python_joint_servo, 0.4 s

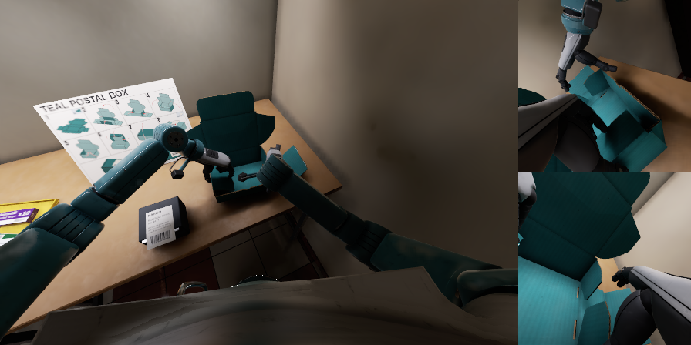R joints 28 11 -47 106 -16 -92 60, 489 -91 909, 16 -5 -99, 95 -27 16, 96, tips 15 -33 110, 21 126 111, 4 126 111. L joints 49 26 -49 87 69 -73 -38, 480 91 910, -1 6 -100, -19 98 6, 38, tips 15 -6 124, 15 -76 126, 6 -43 74. Torso joints 369. Base. Head -6 54. Camera 121 -7 1416, 59 -6 -81, -10 -99 0
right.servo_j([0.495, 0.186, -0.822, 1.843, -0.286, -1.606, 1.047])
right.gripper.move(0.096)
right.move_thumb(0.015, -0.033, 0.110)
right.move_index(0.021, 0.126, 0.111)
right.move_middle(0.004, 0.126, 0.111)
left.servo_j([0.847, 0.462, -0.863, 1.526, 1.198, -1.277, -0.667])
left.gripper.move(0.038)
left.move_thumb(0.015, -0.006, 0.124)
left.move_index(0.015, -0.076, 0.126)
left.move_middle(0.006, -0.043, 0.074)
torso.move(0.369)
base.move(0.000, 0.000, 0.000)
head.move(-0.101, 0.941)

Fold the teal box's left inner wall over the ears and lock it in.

right.servo_j([0.496, 0.186, -0.821, 1.840, -0.284, -1.604, 1.046])
right.move_thumb(0.015, -0.032, 0.110)
right.move_index(0.021, 0.126, 0.110)
left.servo_j([0.828, 0.456, -0.848, 1.509, 1.219, -1.242, -0.700])
left.gripper.move(0.000)
left.move_thumb(0.018, -0.049, 0.116)
left.move_index(0.021, -0.035, 0.110)
left.move_middle(0.006, -0.043, 0.070)
